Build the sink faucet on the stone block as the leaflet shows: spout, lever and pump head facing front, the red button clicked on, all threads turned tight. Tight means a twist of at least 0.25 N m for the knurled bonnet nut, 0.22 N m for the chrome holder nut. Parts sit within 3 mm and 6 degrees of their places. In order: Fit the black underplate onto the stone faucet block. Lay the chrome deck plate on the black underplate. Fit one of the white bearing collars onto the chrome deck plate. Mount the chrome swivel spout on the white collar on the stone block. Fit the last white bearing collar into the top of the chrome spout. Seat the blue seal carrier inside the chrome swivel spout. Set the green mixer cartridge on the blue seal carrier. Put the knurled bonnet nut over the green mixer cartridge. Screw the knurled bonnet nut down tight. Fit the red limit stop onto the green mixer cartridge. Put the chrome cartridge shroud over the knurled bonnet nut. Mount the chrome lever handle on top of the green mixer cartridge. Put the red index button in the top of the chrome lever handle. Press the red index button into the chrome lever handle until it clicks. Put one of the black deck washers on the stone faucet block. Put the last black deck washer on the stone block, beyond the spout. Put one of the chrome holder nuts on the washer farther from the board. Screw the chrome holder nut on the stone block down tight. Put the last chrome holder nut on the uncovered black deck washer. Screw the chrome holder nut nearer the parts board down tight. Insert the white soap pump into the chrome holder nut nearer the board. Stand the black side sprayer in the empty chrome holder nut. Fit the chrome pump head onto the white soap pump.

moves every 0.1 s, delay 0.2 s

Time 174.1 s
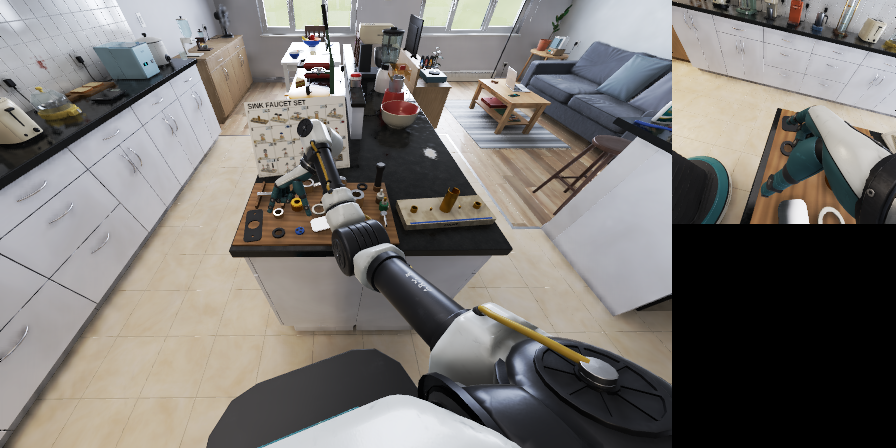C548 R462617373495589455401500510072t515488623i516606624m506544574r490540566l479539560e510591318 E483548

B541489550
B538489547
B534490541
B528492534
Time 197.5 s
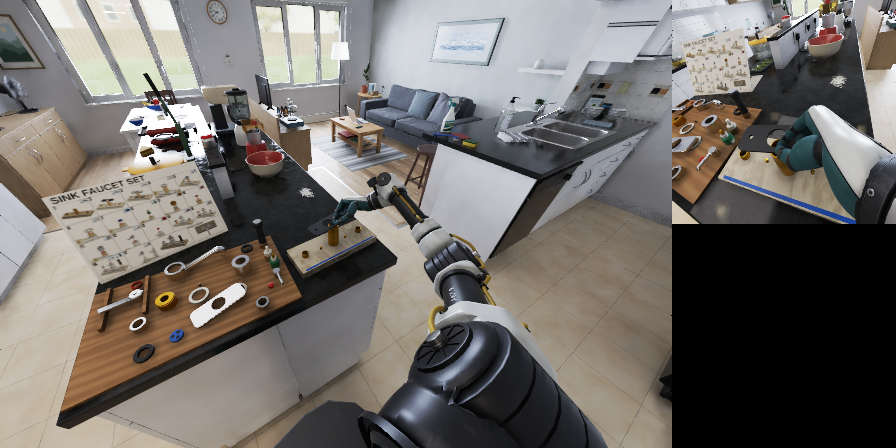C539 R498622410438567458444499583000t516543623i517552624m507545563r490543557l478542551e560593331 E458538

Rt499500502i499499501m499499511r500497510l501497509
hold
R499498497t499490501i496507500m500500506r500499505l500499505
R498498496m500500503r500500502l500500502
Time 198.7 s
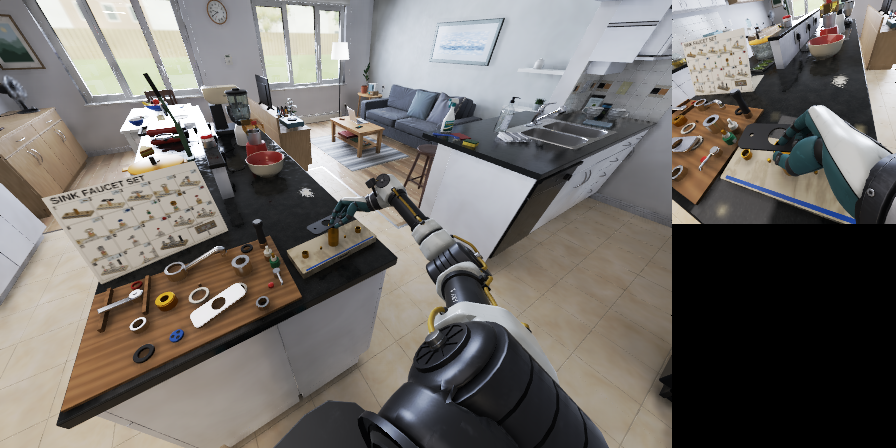C539 R497623408438567458444499583003t515533624i516560626m506543574r490540566l479539560e561593330 E458538

hold
Rt499500500
hold
Rt499502500i500496499
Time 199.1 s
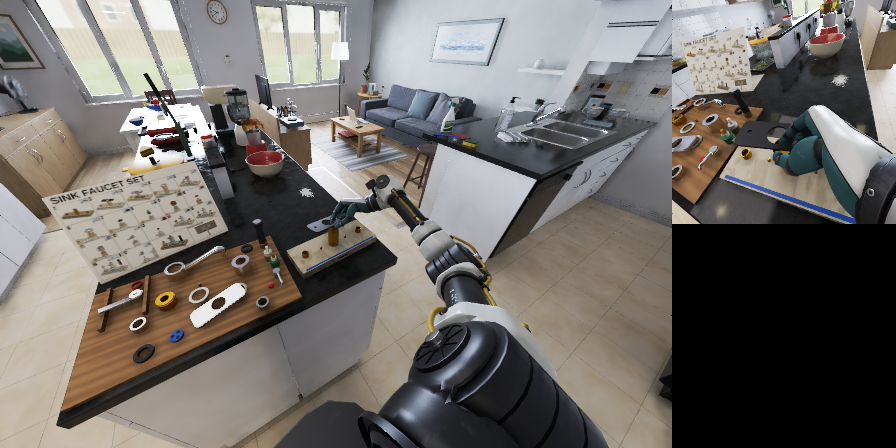C539 R497623408438567458444499583003t516533624i516560626m506543574r490540566l479539560e561594330 E458538

Rt500504500i501493500
hold
Ri500499500
Rt500506498i501494497m500500499
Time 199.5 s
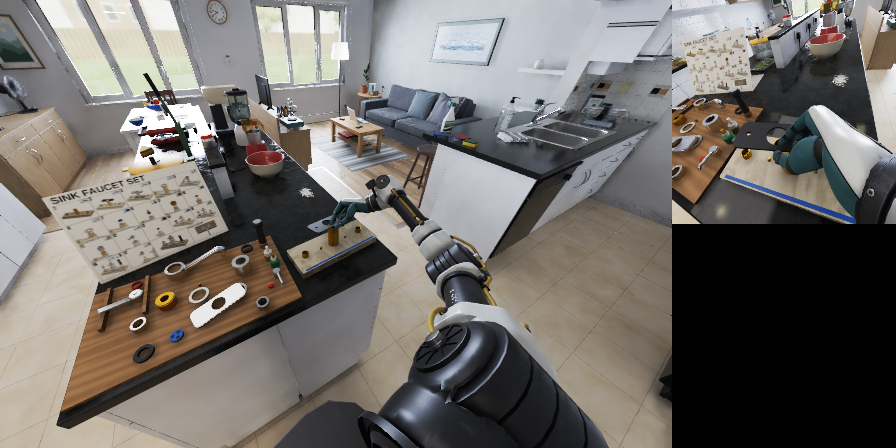C539 R497623408438567458444499583001t516535625i516557626m506543574r490540566l479539560e561594330 E458538

Rt500512496i502488495m500500497r500500497l500500498
Rt501516494i503483493l501500497
Rt500511496i502489496m500500497r500500497
Rt499507498i501493498m500500497r500500497l501501497
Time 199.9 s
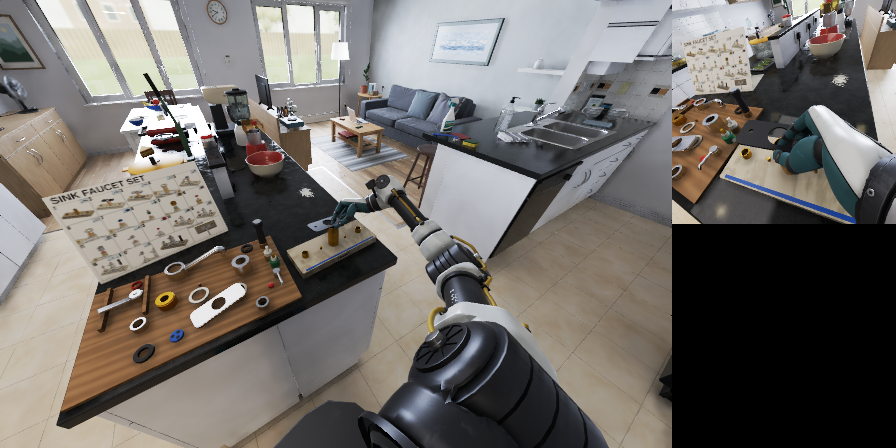C539 R497623408438567458444499583000t516536624i516556625m506544573r490540564l479539559e561594330 E458538

R499498499m500500497r500500497
Rm500500497r500500497l500500498
Rm500500497r500500497l500500498
hold
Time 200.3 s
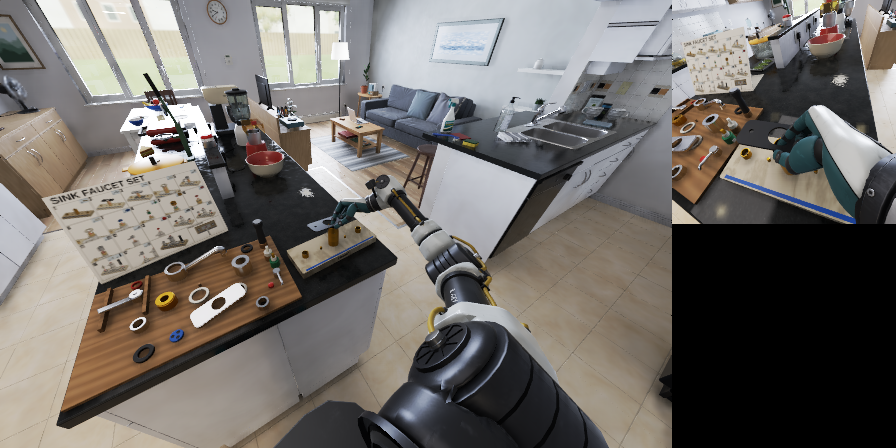C539 R497623408438567458444499583000t516535624i516556626m506544569r490540561l479540555e561594330 E458538

Rm500500497r500501498l500501498
R499498498
hold
Rm500501498r499501499l500501499
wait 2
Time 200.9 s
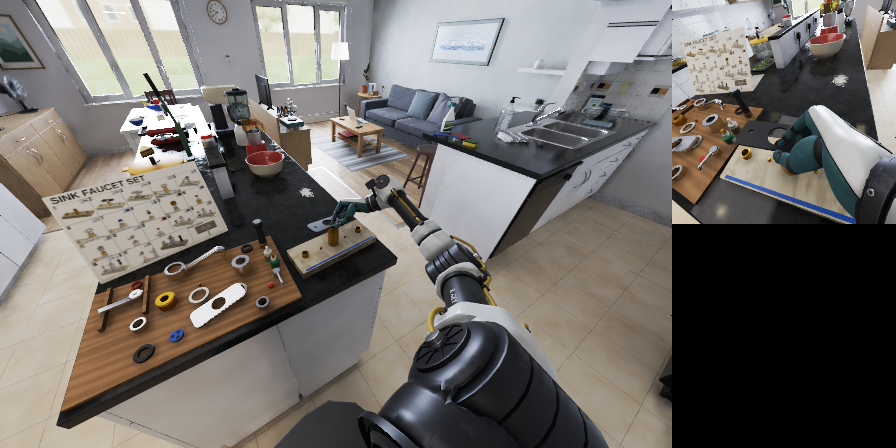C539 R497623408438567458444499583000t516535624i516556626m506544565r491541558l479540552e561594330 E458538

R498487499
R494478500500503499500
R481478504501511497500
R467487506501520495500
R458493507502524495500t501509497i501492497r500501499
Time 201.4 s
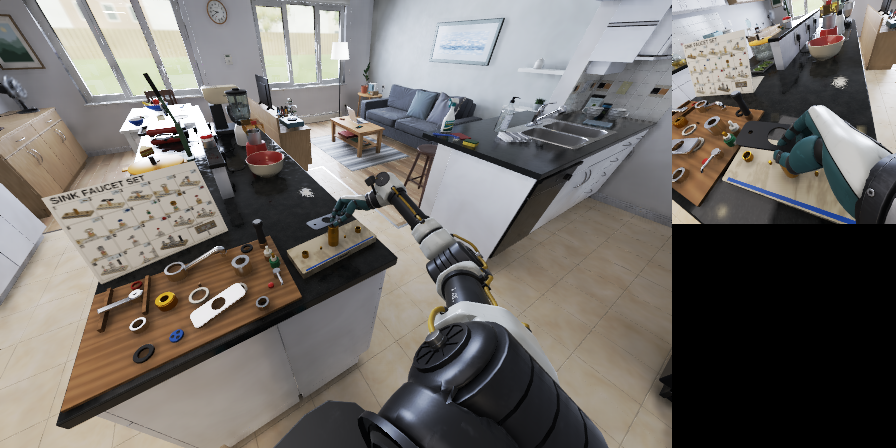C539 R496619409438567459445500583000t515535624i516556626m506545564r490542557l478541552e561593331 E458538

R457496508502524496500t502511496i502490496
R458503509501524496500t502512496i502488496m500500499
R459512509501524495500t501514496i502487495
R463523507500521495500t501515495i502485494
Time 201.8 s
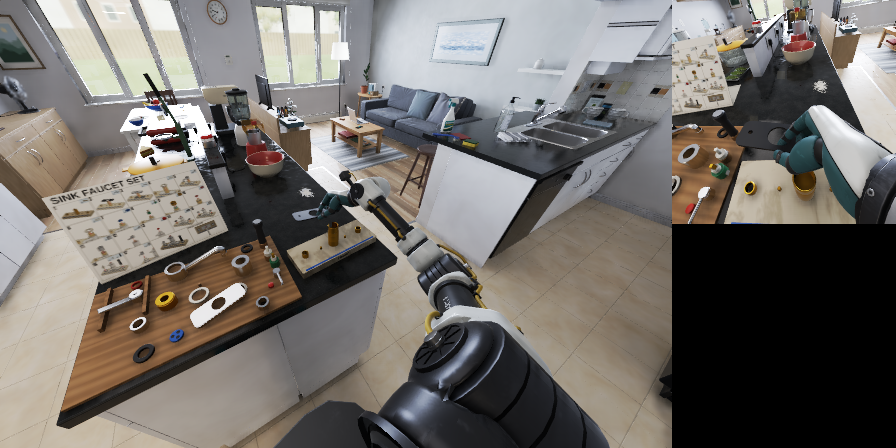C539 R481617413434572479471501596000t516536624i516556626m506545564r490542556l478541552e555602328 E458538

R467532506500519496500t501516494i503484493l500500499
R472537505500517496500
R474539505499516496500
R474539505499515497500r500501500
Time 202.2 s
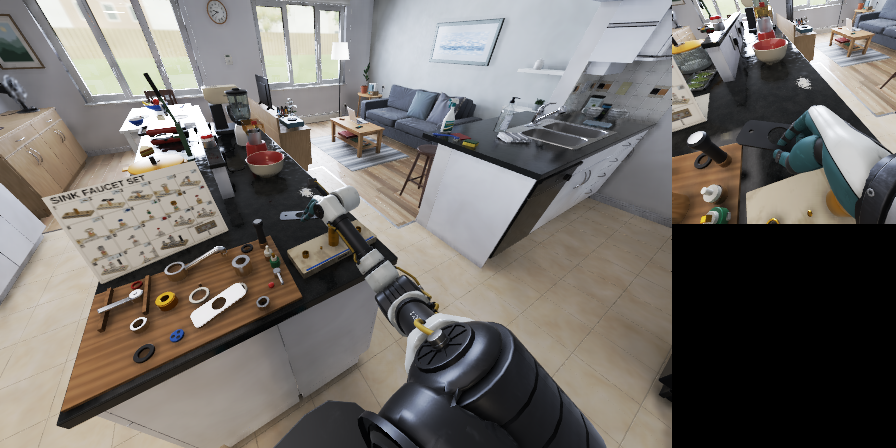C539 R466627418435576501504502600000t516536624i516555625m506545563r490542556l478541551e527616322 E458538

R474537504500514497500
R478532502500512497500
R483523501500509497500
R490515500500506498500
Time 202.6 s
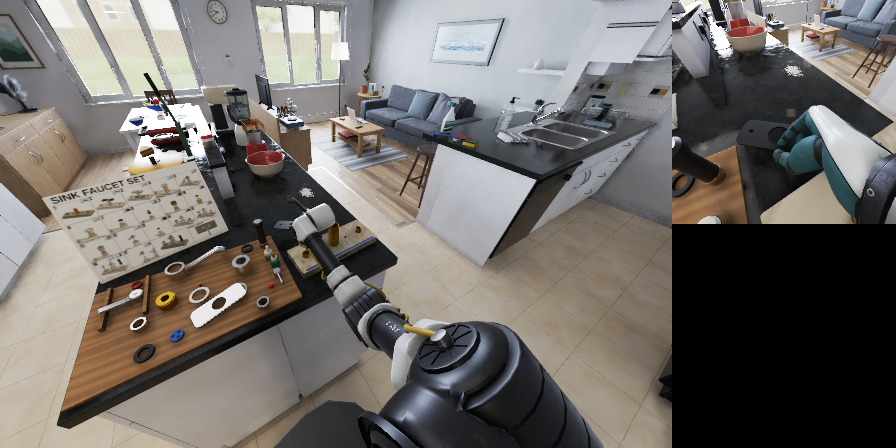C539 R457641421439579511522503598000t516536624i516555625m506545563r490543556l478541551e514618318 E458538

R496510499t501513495i502488495
R500507499t501507498i501493498r500500499l500501500
R500506499
R499506498i501493498r499500500l501500501
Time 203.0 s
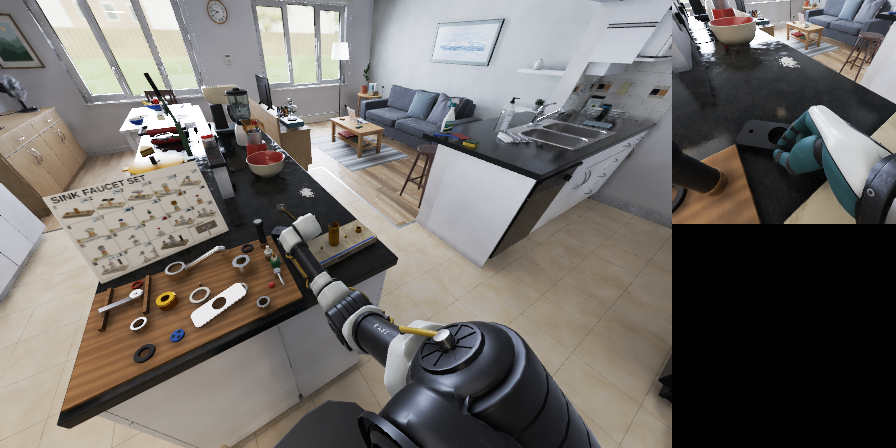C539 R453649422443580516531502595000t516536624i516555625m506545563r490543556l478541551e506617316 E458538

R499505498t500507498r500500501
R500503498m500500501
hold
Rt501509497i502491497
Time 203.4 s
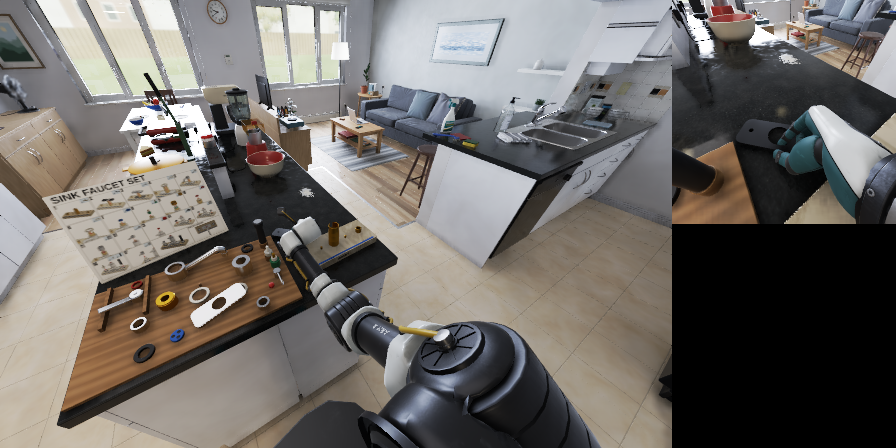C539 R453652422443580516531502595000t516536624i516556626m506545563r490543556l478542551e506617316 E458538

Rt501511497i502489496m500500499r500500499
R500501498t501513496i502487495
Rt500509497i501492497
R500500498t500502499i500498499m500500501r500500501
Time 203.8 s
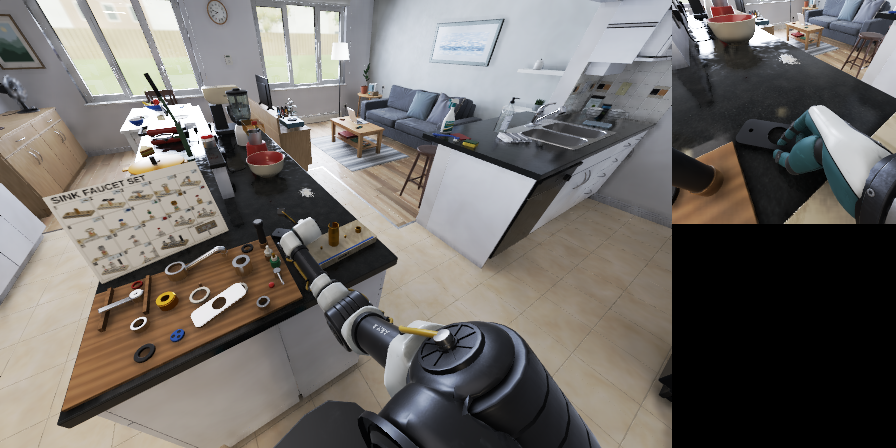C539 R453652422443580517531502595000t516536624i517556626m506545564r490543557l478542551e506617316 E458538

R500499498t500498500i500502500
Rt500496500i500504500
Rt500495500i500505500
hold
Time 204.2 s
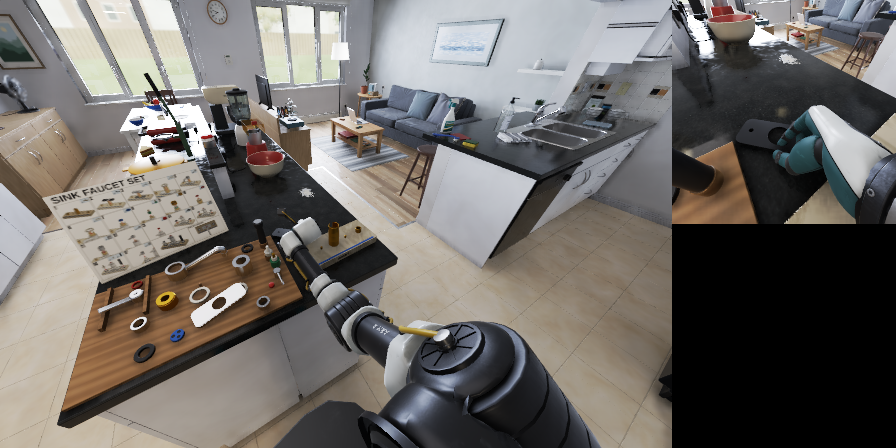C539 R453652422443580517531502595001t516535624i516556625m506545564r490543557l478542552e506617316 E458538

Ri499504501r500500499
Ri499504501
Ri499504501
Ri499507501m500500501r500500501l500500501
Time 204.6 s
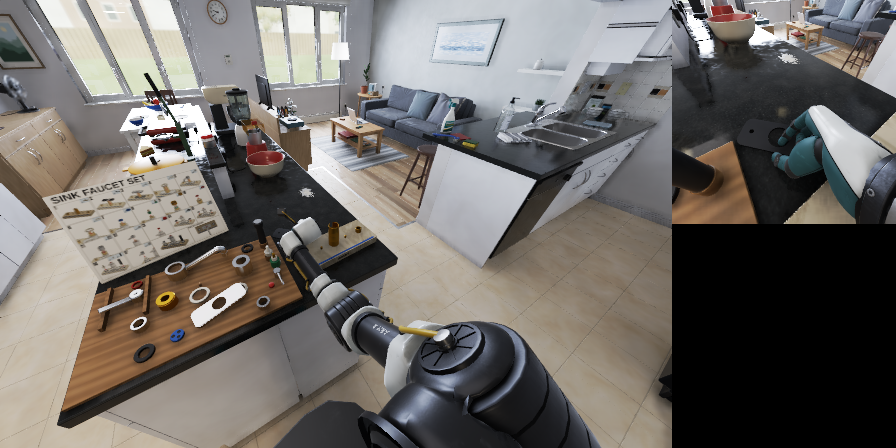C539 R453652422443580516531502595007t516530624i516559625m506545564r490543557l479542552e506617316 E458538

R500492499t499488500i498521500m500500502r500499502l500500503
R500483499t499481500i498532498m500497505r500498506l500499503
R500475505500498496500i499524498m500499504r500499504
R499472512499495491500i500507500m500500506r500500504l501498504
R499476516498494488500t500496500i501496501m500501506r500500503
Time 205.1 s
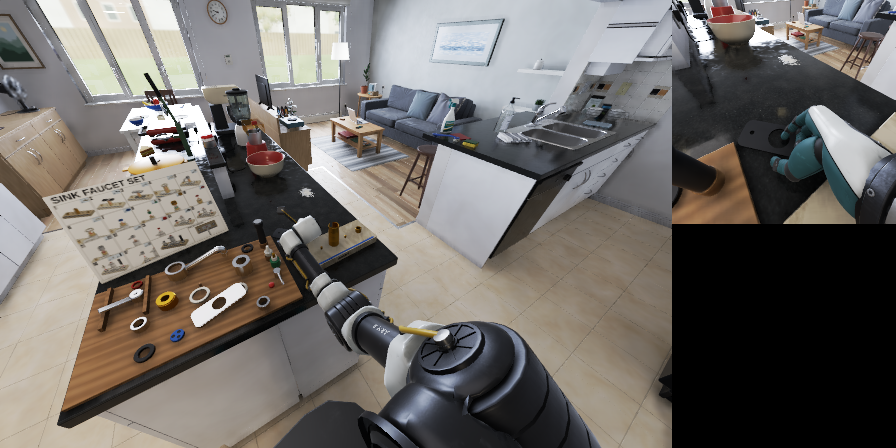C539 R453650422443580516531502595026t516520624i515578625m506544566r490542559l478541554e506617316 E458538

R499484514498495489500m500500505l500499504
R500491508499497492500l500500502
R500495502r500499501
Rr500499501
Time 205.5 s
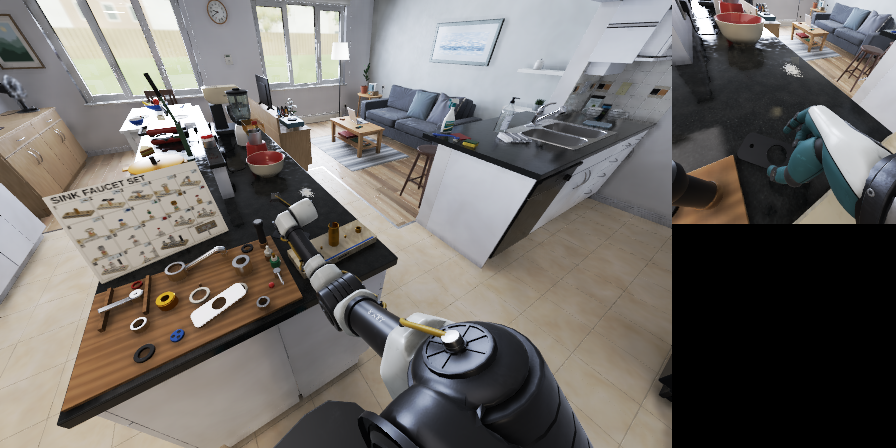C539 R453642428453588511524501597039t515510624i515584625m506544574r490541564l479539558e501608324 E458538

Rr500499501l500500501
Rr500500501
R500501499
R500510499501500500500
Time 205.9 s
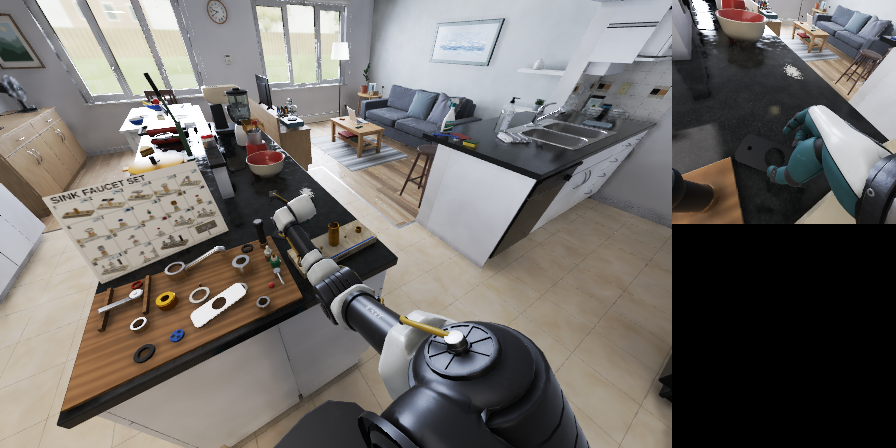C539 R453641428456589510523500597038t515510624i515584625m506544574r490540565l479539559e500606325 E458538

R500519499
R500522498
R500518498
R500514498
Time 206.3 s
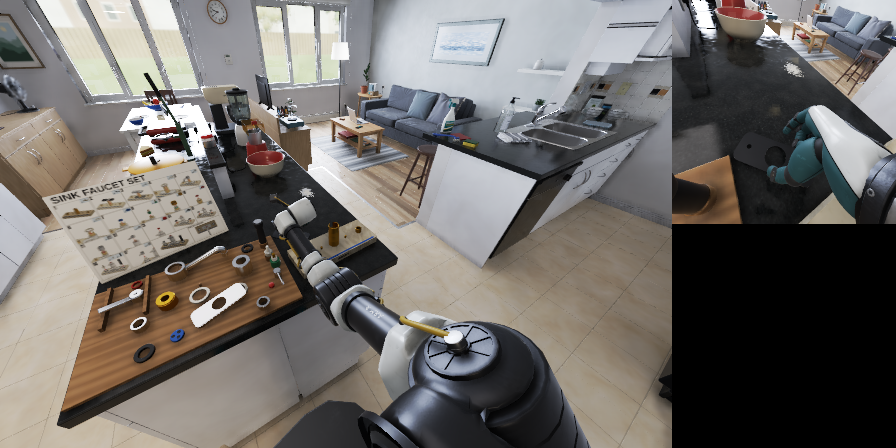C539 R453645429456589511523500597038t515510624i515584625m506544574r490540566l478539560e500607324 E458538

R500510498
hold
hold
hold
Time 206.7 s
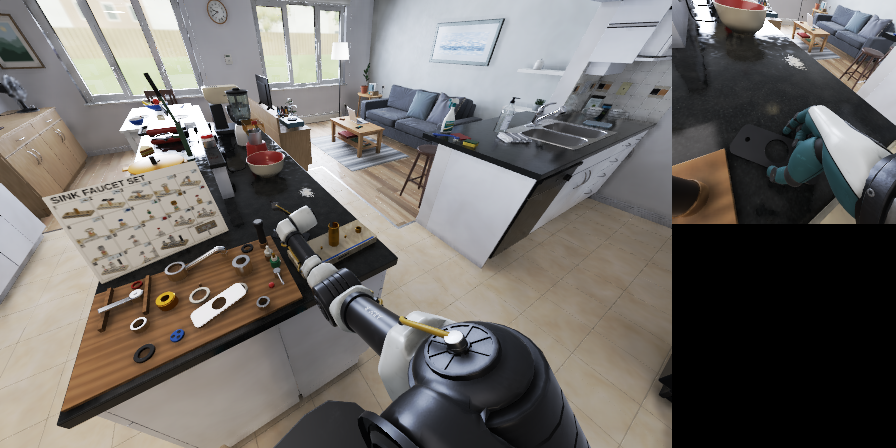C539 R453652429456589511523500597039t515510624i515584625m506544574r490540566l478539560e499607324 E458538

hold
R500500498t498500500
hold
Rt498501500
Rt498501500
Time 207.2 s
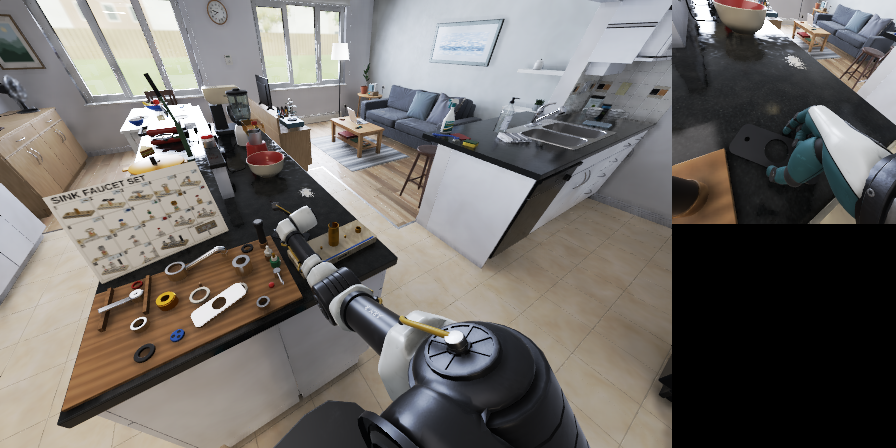C539 R453652429456589510523500597038t516510624i515584625m506544574r490540566l478539560e499606325 E458538

hold
Rt498501500
Rt499500500i500495500
hold
Ri500495500
Ri500495500
Ri500495500
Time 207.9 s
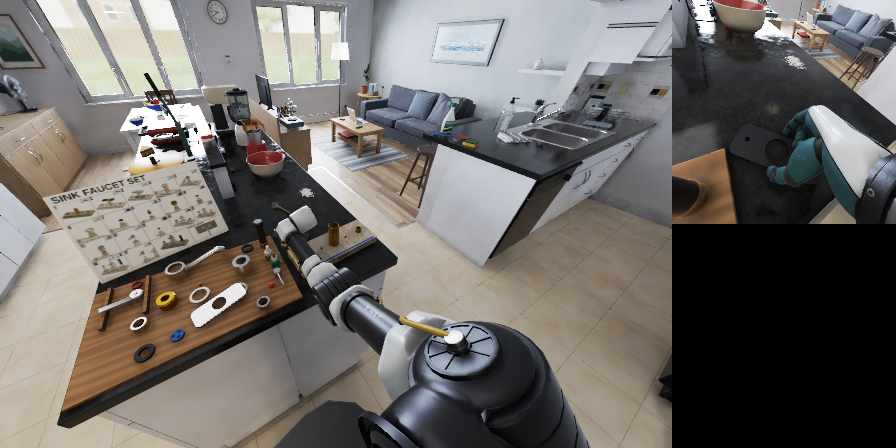C539 R453652429456589511523500597036t516510624i515579625m506544574r490540566l478539560e499606324 E458538

Ri499500500
Rt499509500i500494500m500500499r500500499l500500499
Rm500500497r500500498l501500498
Ri501493499r500500497l501500497
R500501498t500509499i501491498m500500497
R500502498500500500500t500509499i501491499m500500497r500500497l500500498
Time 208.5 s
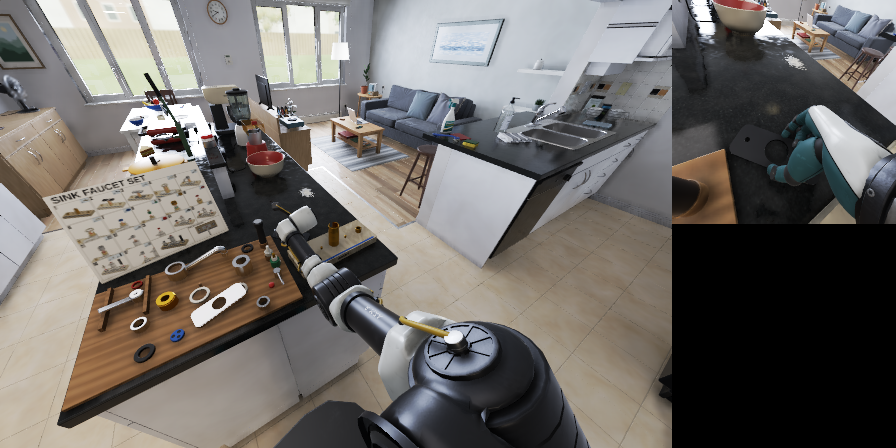C539 R453652429456589511523500597031t516513624i515575626m506544572r490540565l479539559e499607324 E458538

Rt499510499i500491499m500500497l500501498
Rt499511499i501490499r499501498
R500499497t499512499i501489498m500500498r499501498l500501498
R501489497500499500500t499514498i501488497m500500498
R505474496500497500500i501486497r500501498l500500498
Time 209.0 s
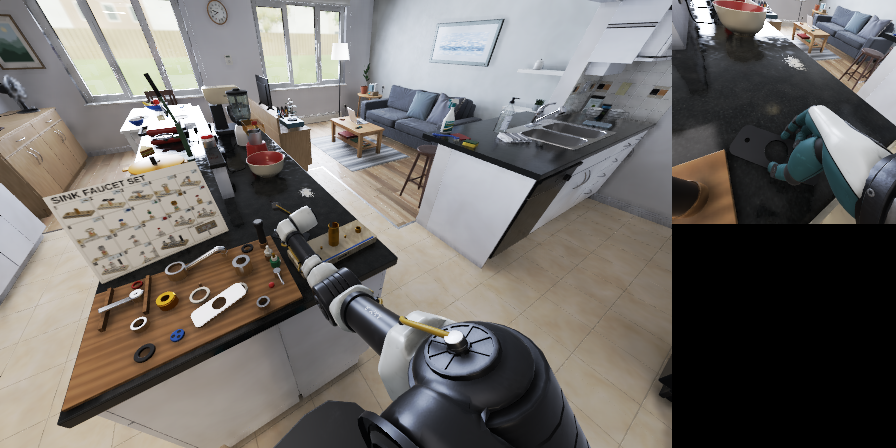C539 R453651429455589511523499597027t516516625i515572625m506544568r490541561l479540555e499607324 E458538

R514457494500493500500t500515497i502485496m500501498r500501498l500500498
R523449491500488500500t501517497i502484496m500501498r500501498l500501498
R528446489500485501500t501518497i502483496m500501498r500501498
R529446489500483501500t501519496i502482495m500500498
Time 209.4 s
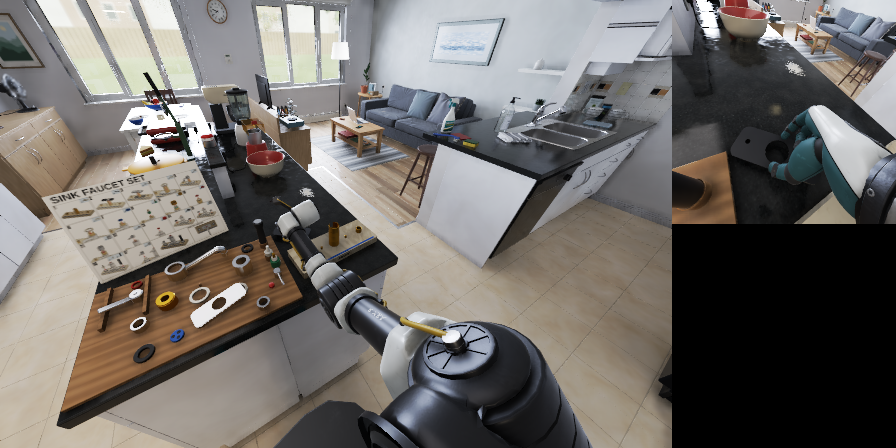C539 R456643428455589509519499598027t515516625i515572625m506544566r490542559l478541553e503609324 E458538

R530446488500482501500t501520496i502481495l500500499
R531450487500482501500r500501499
R537464486499478501500
R544482484499475501500
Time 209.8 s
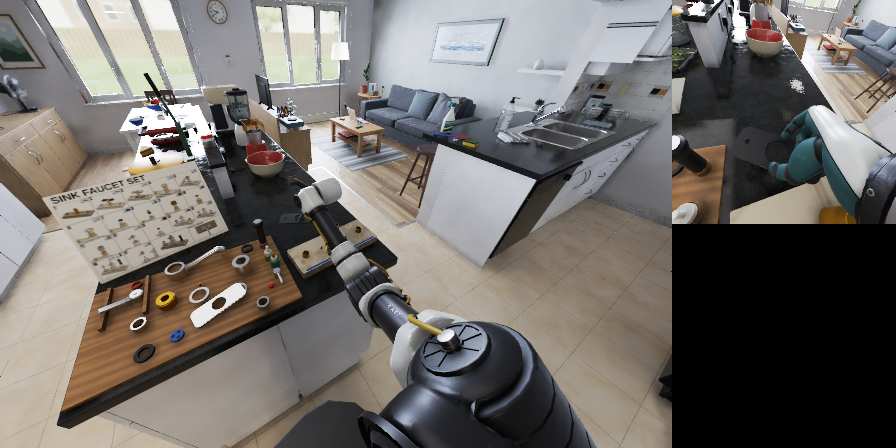C539 R467623423453588500497499600027t515516624i515572625m506545564r490543557l478542552e519609328 E458538

R549499482499472501500
R548509481499472502500
R541511484499477502500
R529508488500484502500
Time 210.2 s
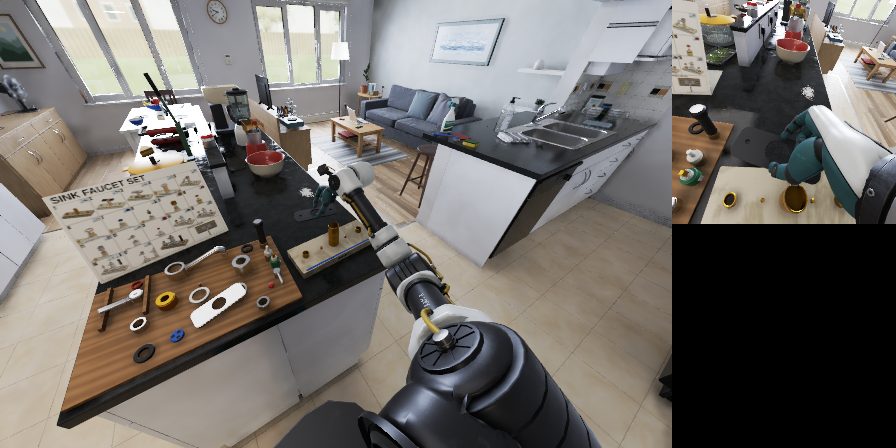C539 R483615417455588484465499594027t515516624i515572625m506545564r490543556l478541551e543602332 E458538

R515503493500491501500
Rt501514498i502487497m500501499r500500499
Rt501508499i501492499
hold
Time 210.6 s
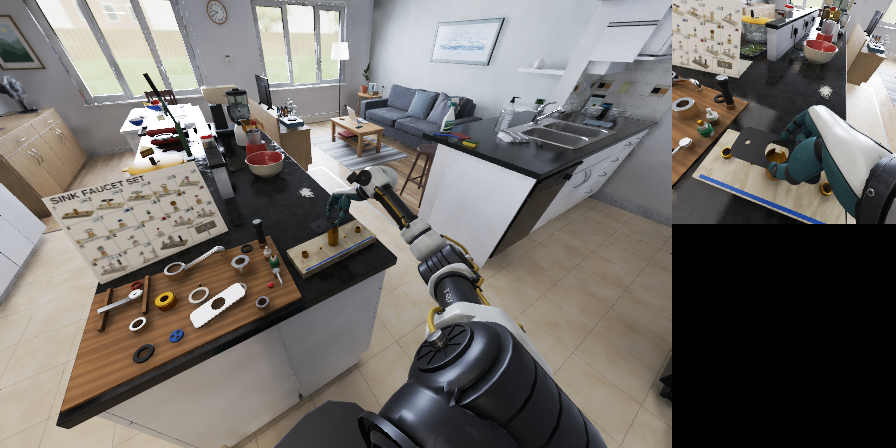C539 R495619412459587473443499582027t515516624i515572625m506545564r490543556l478541551e557595331 E458538

R500498499t500508499
hold
hold
R501501498500501503500
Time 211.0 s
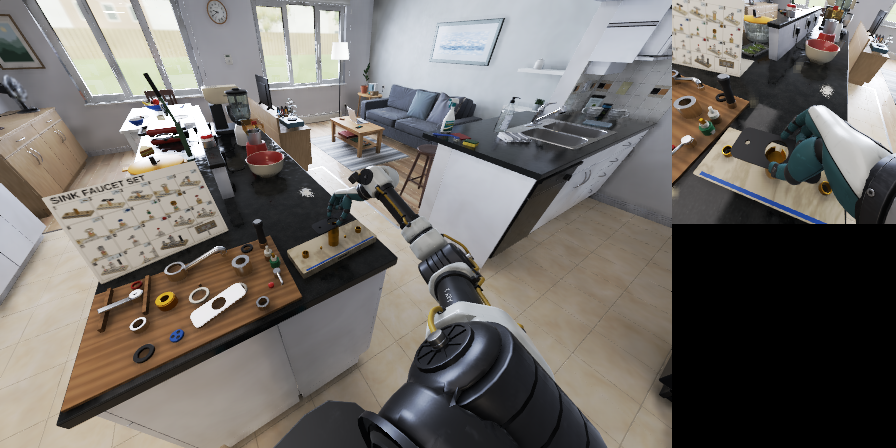C539 R496619412459587473443499582028t515516624i516572626m506546563r490543556l478541551e557595331 E458538

R502505497499501505500
R503506497499501504500
R502505498499501502500
R500504498
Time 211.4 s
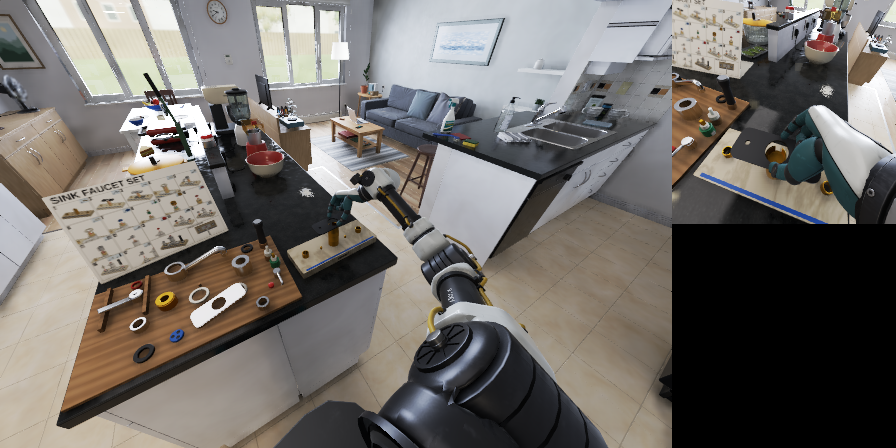C539 R496620412456585472443497582028t515516624i516572626m506546563r490543556l478541551e559595331 E458538

R499504498
hold
hold
hold
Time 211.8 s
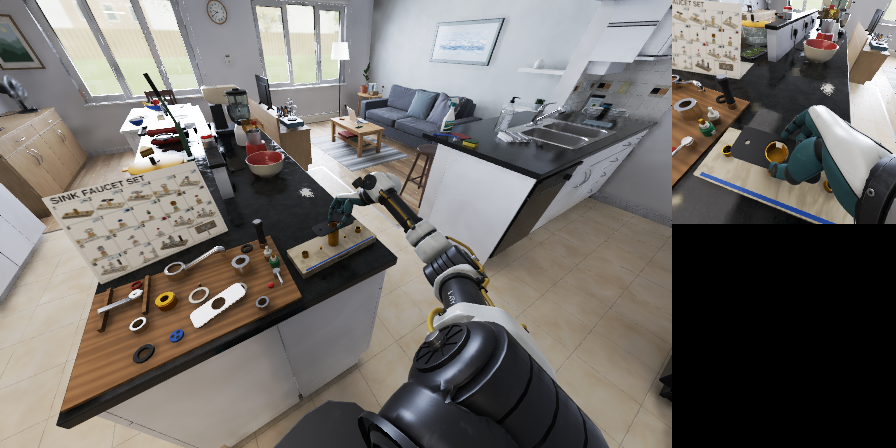C539 R496622411454584472444497583028t515516624i516572626m506546563r490543556l478541551e560595330 E458538

R500505498
R500512499
R500520499
R499524499
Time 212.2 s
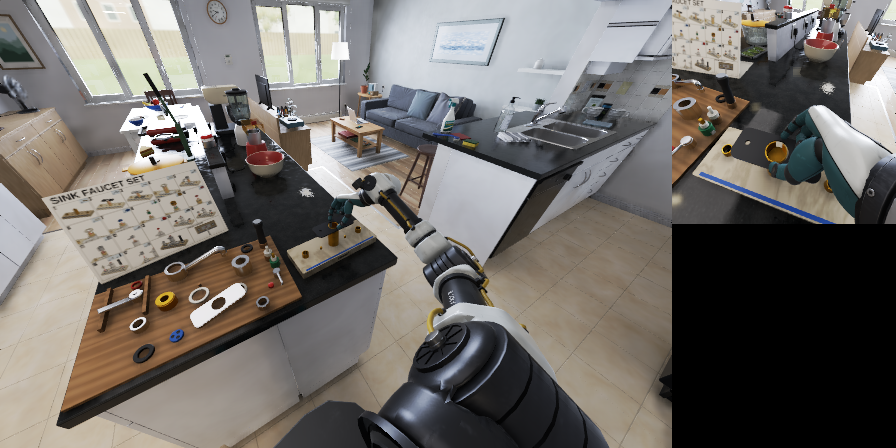C539 R496624411454584472444497583028t515516624i516572626m506546563r490543556l478541551e560596330 E458538

R500527498
R500527498
R500521498
R499514498501500500500
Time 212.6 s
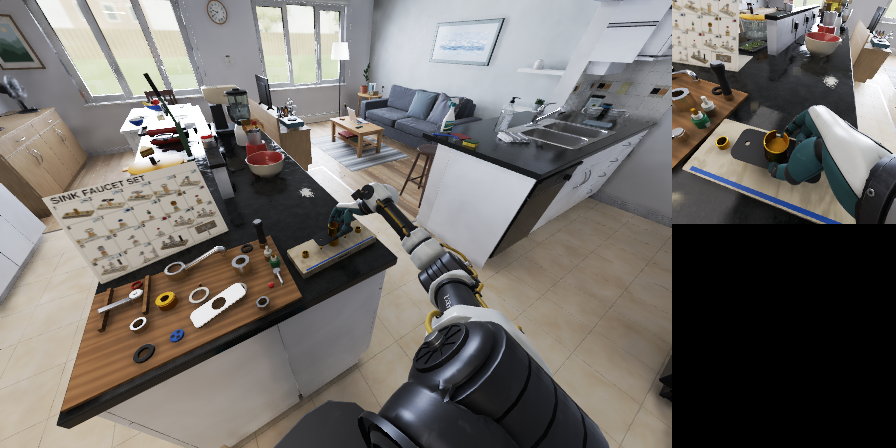C539 R496634412454584472444497583028t515516624i516572626m506546563r490543556l478541551e557599329 E458538

R499509499
R500507499
R500506499
R500506498
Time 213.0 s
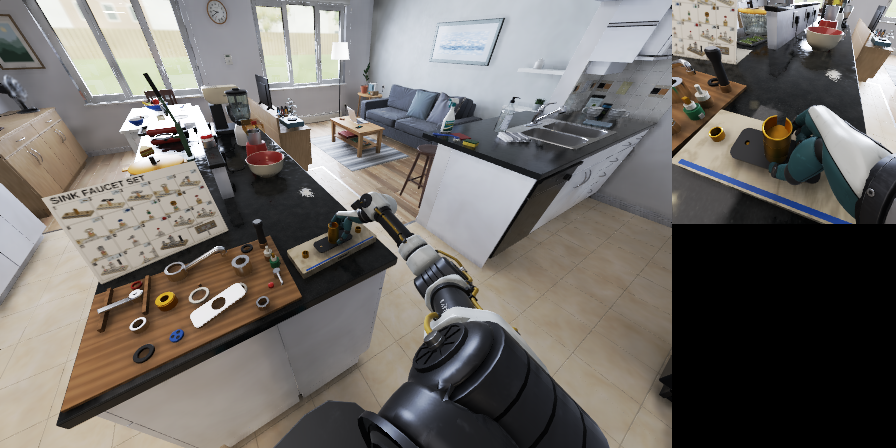C539 R496641411454584472444497583028t515516624i516572626m506546563r490543556l478541551e555602328 E458538

hold
hold
Rt500509499
Rt500506499i500496499m500499503r500499502l501500501
